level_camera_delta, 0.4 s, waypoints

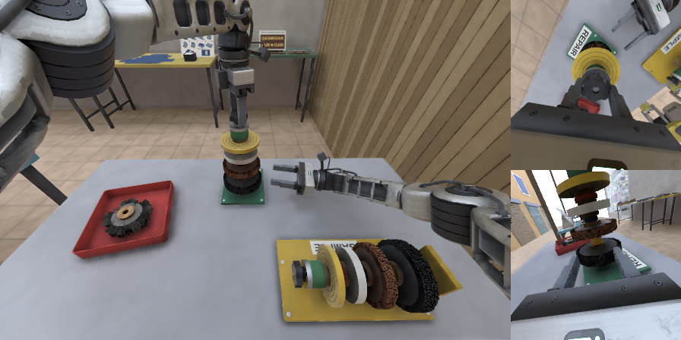R 68 408 433, -98 -1 18, 18 0 98, 63. L -46 209 454, 0 100 0, 42 0 -91, 46. Base. Head 0 42. Camera 512, 0 67 75, 100 0 0

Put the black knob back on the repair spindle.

R499500501 L500502499500550500494 B500500500
